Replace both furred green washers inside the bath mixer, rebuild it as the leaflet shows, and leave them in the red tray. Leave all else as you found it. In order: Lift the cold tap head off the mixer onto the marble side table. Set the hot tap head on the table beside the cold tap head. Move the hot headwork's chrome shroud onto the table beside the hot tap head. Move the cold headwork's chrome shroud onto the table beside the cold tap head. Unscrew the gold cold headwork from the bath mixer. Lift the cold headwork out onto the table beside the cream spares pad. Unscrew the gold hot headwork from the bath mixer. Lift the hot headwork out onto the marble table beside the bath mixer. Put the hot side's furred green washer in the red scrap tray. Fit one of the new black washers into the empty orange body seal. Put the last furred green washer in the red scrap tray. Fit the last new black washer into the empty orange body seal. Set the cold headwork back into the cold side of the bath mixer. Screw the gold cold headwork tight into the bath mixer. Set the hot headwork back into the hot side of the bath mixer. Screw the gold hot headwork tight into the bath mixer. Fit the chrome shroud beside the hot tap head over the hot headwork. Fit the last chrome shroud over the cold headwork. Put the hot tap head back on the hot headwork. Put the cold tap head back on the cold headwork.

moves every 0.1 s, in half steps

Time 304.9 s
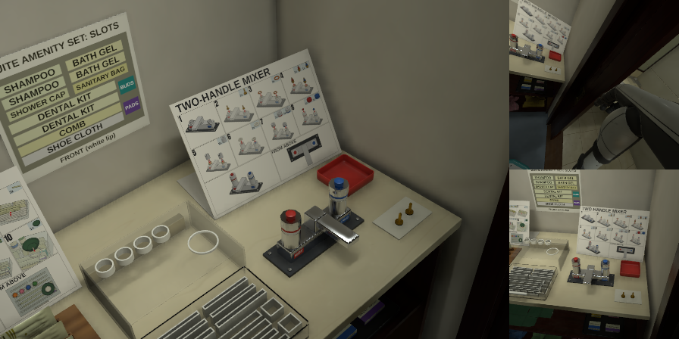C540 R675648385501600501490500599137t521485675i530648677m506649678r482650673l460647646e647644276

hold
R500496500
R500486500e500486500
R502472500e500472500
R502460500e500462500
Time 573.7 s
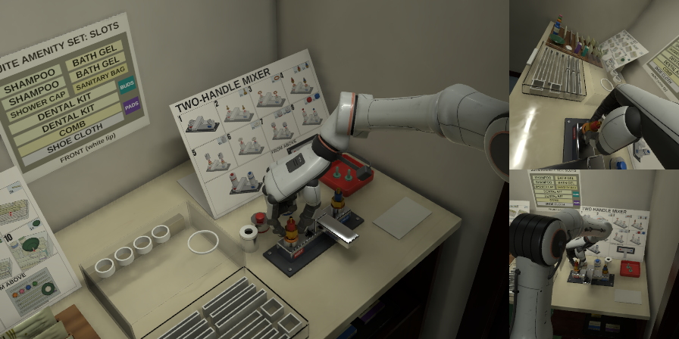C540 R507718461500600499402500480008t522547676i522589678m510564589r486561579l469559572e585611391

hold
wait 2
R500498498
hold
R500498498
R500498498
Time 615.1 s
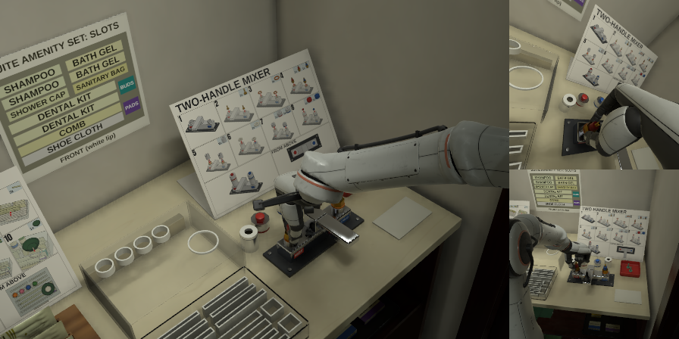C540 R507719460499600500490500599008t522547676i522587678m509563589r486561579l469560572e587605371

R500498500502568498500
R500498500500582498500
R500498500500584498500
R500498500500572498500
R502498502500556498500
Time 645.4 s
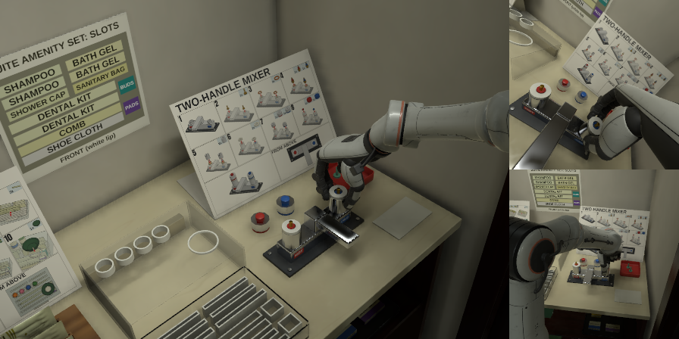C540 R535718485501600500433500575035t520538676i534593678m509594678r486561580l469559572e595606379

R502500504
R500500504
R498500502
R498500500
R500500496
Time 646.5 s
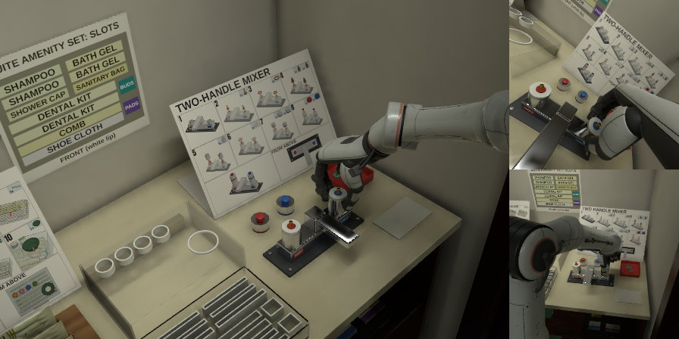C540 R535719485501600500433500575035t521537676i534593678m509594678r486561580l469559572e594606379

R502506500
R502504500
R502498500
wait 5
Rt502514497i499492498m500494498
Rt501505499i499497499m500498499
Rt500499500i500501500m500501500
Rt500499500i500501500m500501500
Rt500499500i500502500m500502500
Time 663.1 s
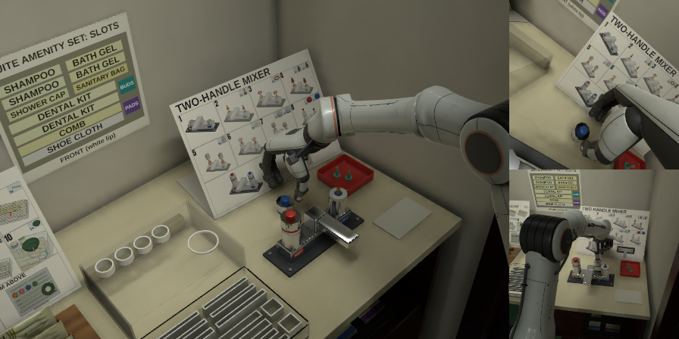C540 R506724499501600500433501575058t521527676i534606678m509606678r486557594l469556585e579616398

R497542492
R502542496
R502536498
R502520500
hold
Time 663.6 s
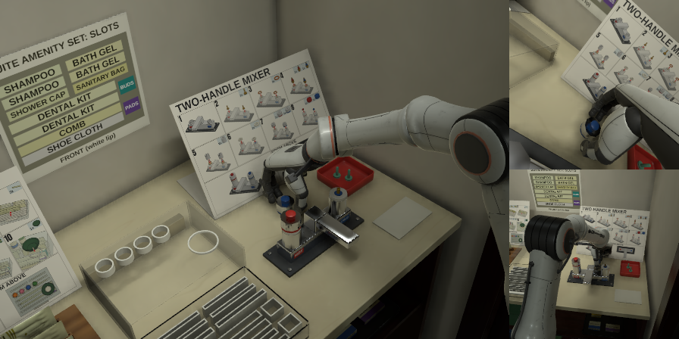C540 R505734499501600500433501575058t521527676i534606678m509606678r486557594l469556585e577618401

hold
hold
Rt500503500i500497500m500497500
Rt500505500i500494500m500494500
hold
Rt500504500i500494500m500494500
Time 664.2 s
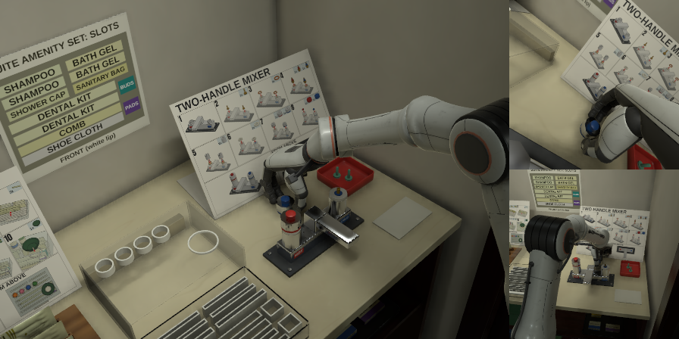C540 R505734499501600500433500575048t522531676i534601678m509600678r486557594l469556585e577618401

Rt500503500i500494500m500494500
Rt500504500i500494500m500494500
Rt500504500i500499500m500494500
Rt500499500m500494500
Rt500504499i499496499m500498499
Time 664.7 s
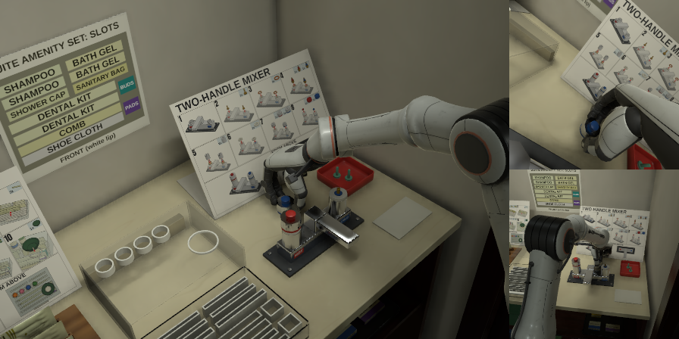C540 R505734499501600500433500575041t522533677i534596678m509593679r486557594l469556585e577618401

Rt500511498i499493499m500496498r500500497l501500497
Rt501515497i499492498m500496497r500500496l501501496
Rr500500496
Rt501514497m500494498r500500496l501501496
Ri499492498r500500496
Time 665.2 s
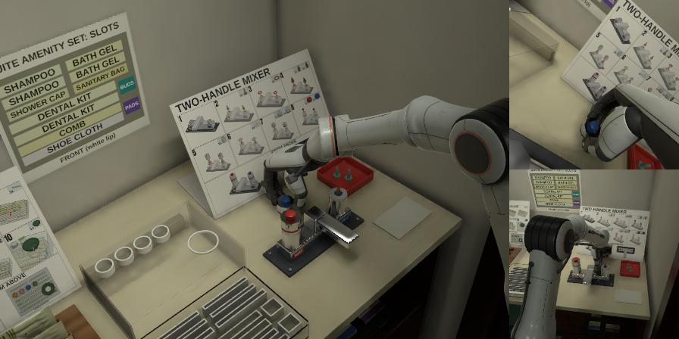C540 R505734499501600500433500575038t521534676i534594678m509592677r486557589l470557580e577618401

Rt501514497r500501496l501501497
Rt501515497r500501496l500501497
Rr500501496l500501497
R502494498t501516497r500501496l500501497
R502470498i499491498r500501497l500501497
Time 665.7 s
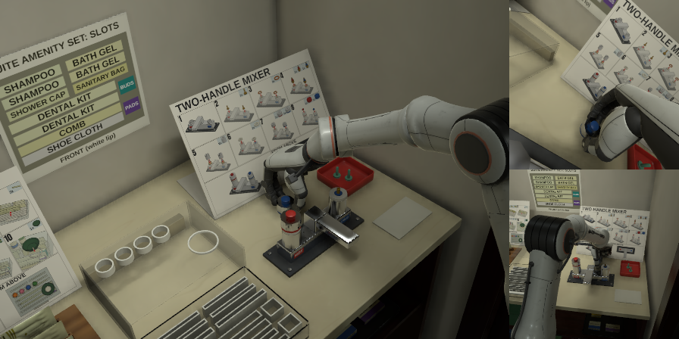C540 R505734499501600500433500575038t521534676i534594678m509592678r486558582l469558574e577618401

R500442500t502516497m499493498r500501497
R500414500t502517496r499502498
R504398498t502518496i499490498
R517392493t502519496m500493497r499502499
R537404485
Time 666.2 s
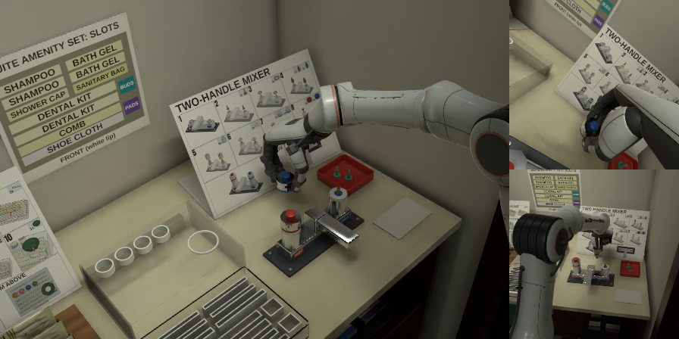C540 R507711498500600501434500575037t521535676i534594678m509592678r485560580l469559572e582612393

R566438473
R589468463
R599488456
R597498459
R576508466
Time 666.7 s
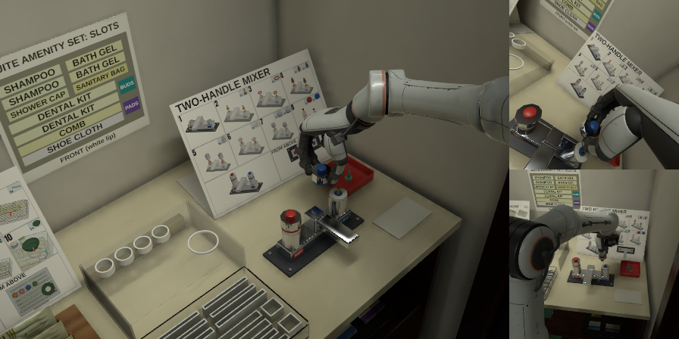C540 R528703489500600501434499575037t522535677i534594678m509592677r485561579l469559572e594605378

R552514478
R527512488
hold
hold
R502500498
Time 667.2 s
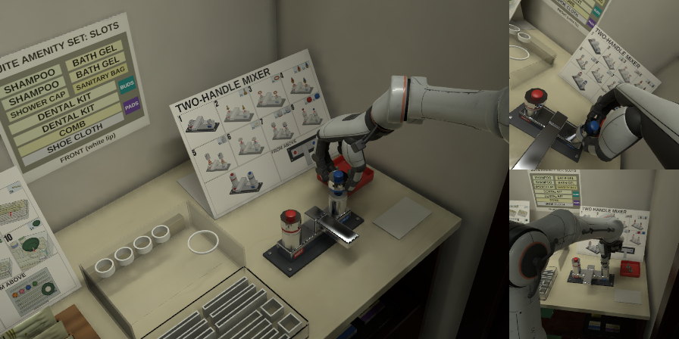C540 R535705486500600500434500575037t522535677i534594678m509592677r485561579l469559572e596605374

hold
R502502500
R502508500
R502510498
R502510498
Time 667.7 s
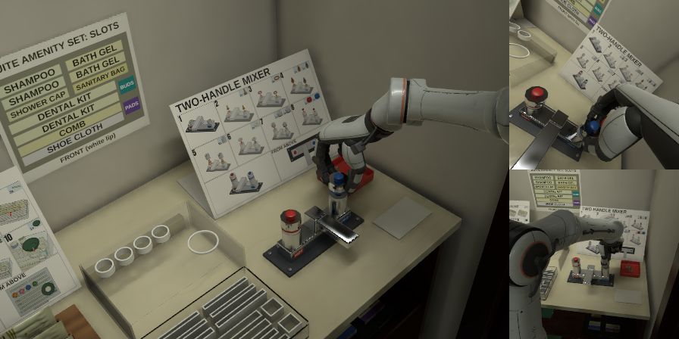C540 R536706486501600500433500575037t522535677i534594678m509592677r485561579l469559572e596605375

R500508498
R500510500
R500510500
R502510498
R500508498
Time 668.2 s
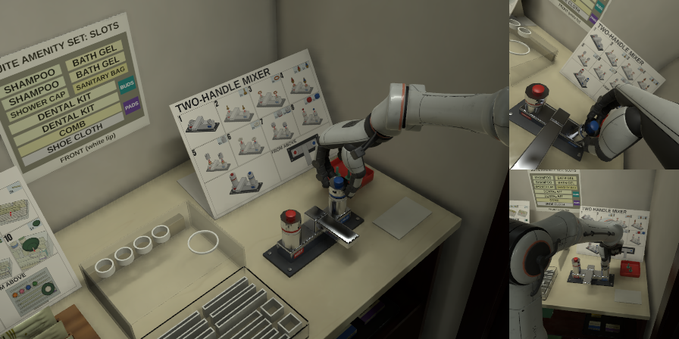C540 R536709486501600500433501575037t521535677i534594678m509591677r485561579l469559572e596605376

R500508500
R502498498
R500496498
hold
hold
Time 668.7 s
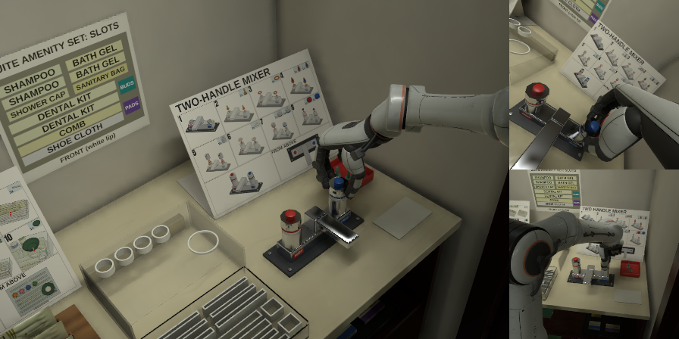C540 R536710486501600500433501575037t521535677i534594678m509591677r485561579l469559572e596605376

Ri498490497m500494499
hold
Rt503522495i498488497m500493498
Rt504534490i497482495m499487495r500500501l501500501
Rt505541486i497479493m499483493
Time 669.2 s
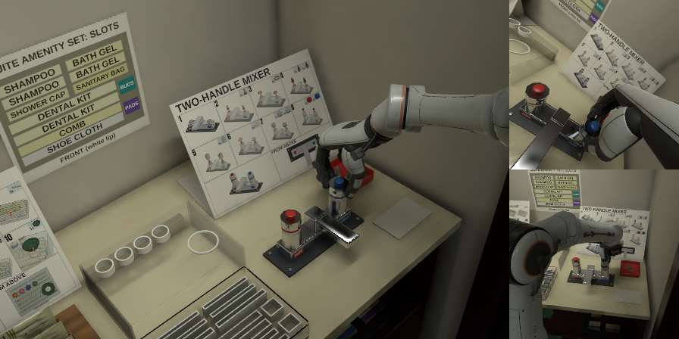C540 R536710486501600500433501575036t521535676i534593678m508591677r485561580l469559573e596605376

R500502500t505543485i497478493m499482493
R500506500r500501499l500500499
R500510500m500483494
R500514498i497478493
hold
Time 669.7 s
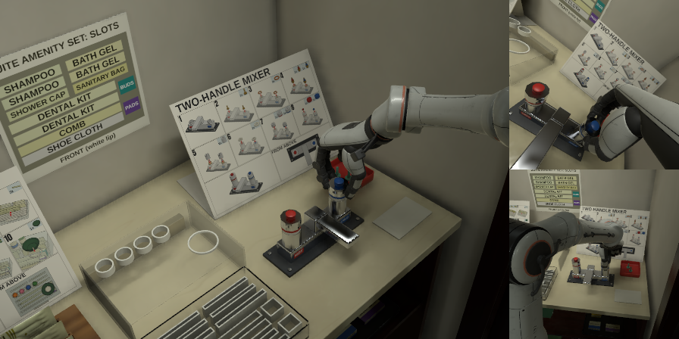C540 R536710486501600500434500575035t521536676i534593678m508590678r486561580l468559572e595605377

R500512498
hold
hold
R498506498
R498500498
R498496498
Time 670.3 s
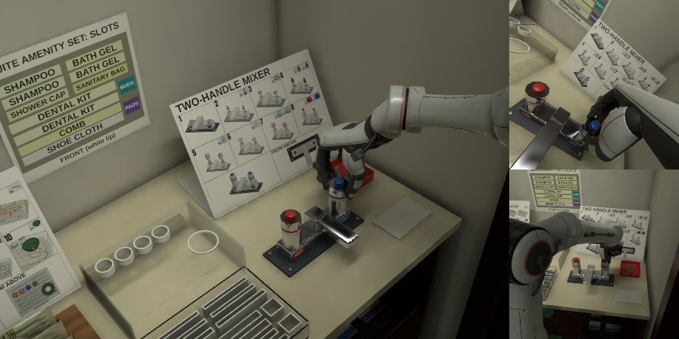C540 R536710486501600500434501575035t522536676i534593678m509590678r486561580l468559572e595605377

R498492498
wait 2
R498496498
R498498498t504532491i497482495m500487495
Rt501511498i499494499m500495499
Rt500499500i500501500m500501500
Rt500499500i500501500m500501500
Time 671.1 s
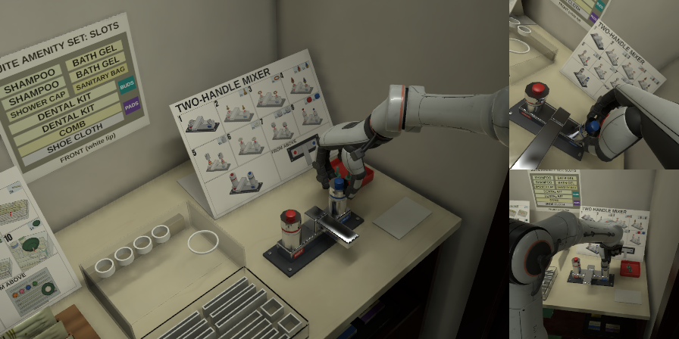C540 R536710486501600500434501575040t521533677i534595679m509593679r486561580l468559572e595605376

Rt500499500i500502500m500502500
Rt500499500i500502500m500502500
Rt501496499i500505499m500507499r500499502l500499502
Rt501491500i500510500m500514499r500500505
Rt500493500i499508500m500511500r500499506l501497507
Rt500498500m500505500r500499504l501499504
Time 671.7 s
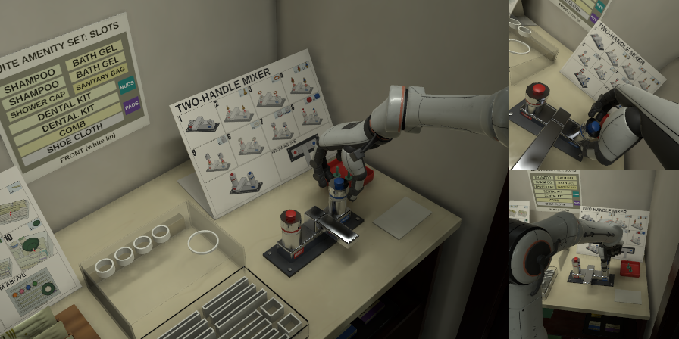C540 R535710486501600500433500575059t521525676i534605678m509606678r486561584l468557576e595605376

Rt500502500r500496506l501498507
Rr500497505l501499506
Rr500498505l501499505
Rr500500503
Rr500500503
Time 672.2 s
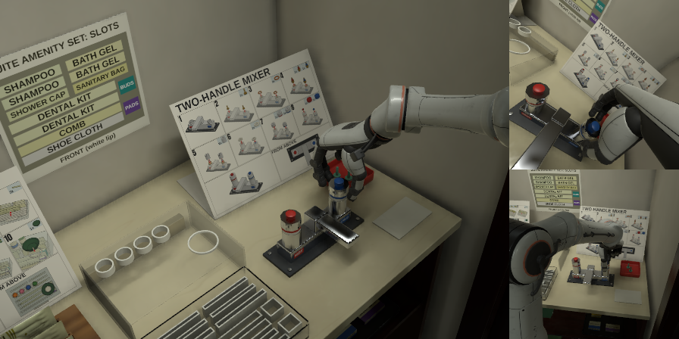C540 R535710486501600500433500575058t522527676i533606678m509606678r486557593l470555584e595605376

R502496500
R502476500r500500501
R504452498
R513432491
R529428482t500497500i500503500m500503500
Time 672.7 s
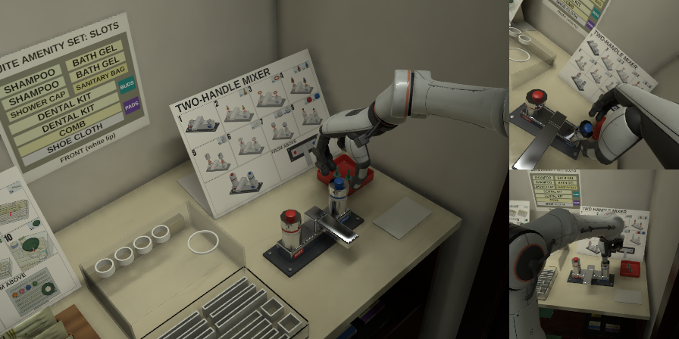C540 R537699485500600500434500575058t522527676i533606678m509606678r486557594l470555584e597604372

R554442466t500492500i500508500m500508500
R573462454t500492500i500508500m500508500
R580474450
R577476452
R563482461
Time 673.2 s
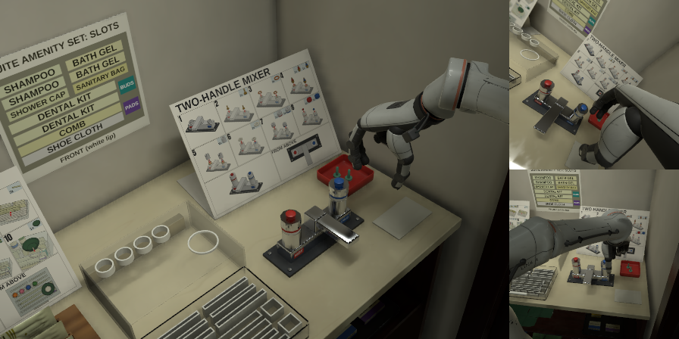C540 R556690473500600501434499575075t521519676i533614678m509615678r486557594l470555584e603603354

R544488473
R523494484
hold
hold
hold
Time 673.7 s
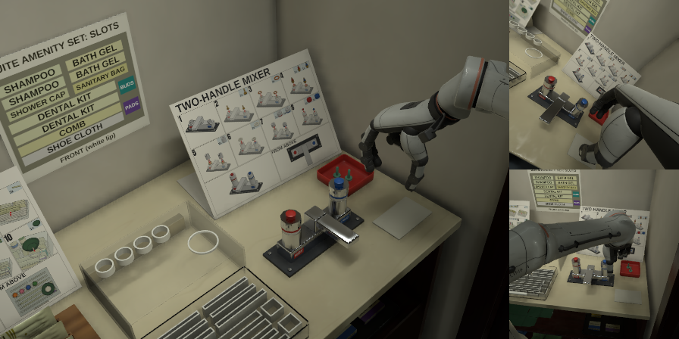C540 R561689470500600500434500575075t521519676i533614678m509615678r486557594l470555584e604604350

hold
hold
R502500500
hold
hold
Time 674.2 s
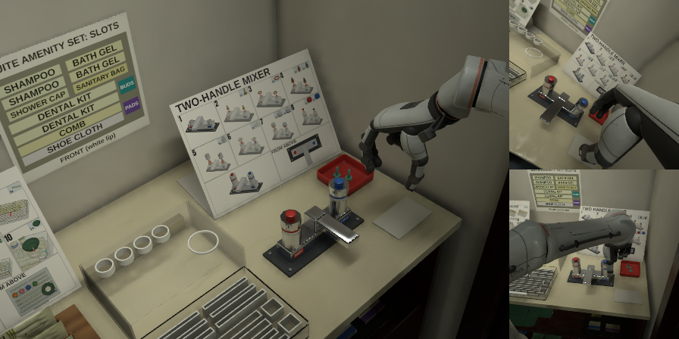C540 R561689471501600500434500575075t521519676i533614678m509615678r486557594l470555584e604604350

hold
hold
hold
hold
hold
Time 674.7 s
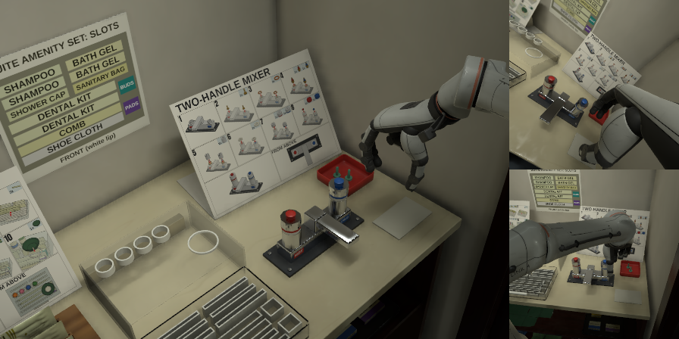C540 R561689471501600500434500575075t521519676i533614678m509615678r486557594l470555584e604604350

done
